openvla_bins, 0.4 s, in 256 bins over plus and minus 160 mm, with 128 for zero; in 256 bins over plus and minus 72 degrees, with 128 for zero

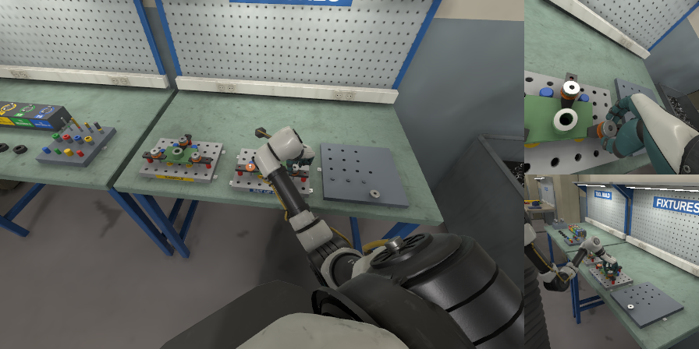R 115 -26 782, 0 64 77, 61 -61 51, 31, tips 14 24 125, 24 70 125, 6 70 126, -10 41 57, -22 41 52. Base. Head -30 50. Camera 1535, 0 -64 -77

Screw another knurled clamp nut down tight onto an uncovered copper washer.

129 129 128 128 75 65 103 128 127 128 128 129 128 128 130 128 127 128 134 128 126 131 128 128 128 128 128
